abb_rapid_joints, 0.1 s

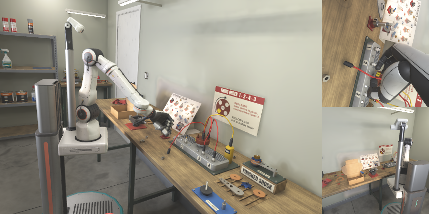R joints 31 1 133 -84 -40 5, 584 -176 141, 63 -42 -65, 44 88 -14, 16, tips 24 40 155, 24 93 156, 9 62 105, -14 57 94, -30 55 84. Torso joints 519. Base. Camera 169 -1362 681, 26 93 -27, 97 -25 8
MoveAbsJ [31.0,0.9,132.9,-84.2,-40.0,4.8], vmax, fine, tool0;
g_MoveTo 16.4;
Set_thumb [24.2,40.0,154.6];
Set_index [24.2,93.5,156.2];
Set_middle [9.1,62.0,105.4];
Set_ring [-13.8,56.9,93.6];
Set_little [-30.0,55.3,84.4];
Set_torso [519.1];
Set_base [0.0,0.0,0.0];

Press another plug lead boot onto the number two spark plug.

MoveAbsJ [37.8,6.9,132.8,-80.8,-53.2,-0.7], vmax, fine, tool0;
g_MoveTo 16.1;
Set_thumb [24.2,39.1,154.5];
Set_index [24.3,93.7,156.3];
Set_middle [9.1,61.8,105.0];
Set_ring [-13.9,56.9,93.6];
Set_little [-29.5,55.3,84.5];
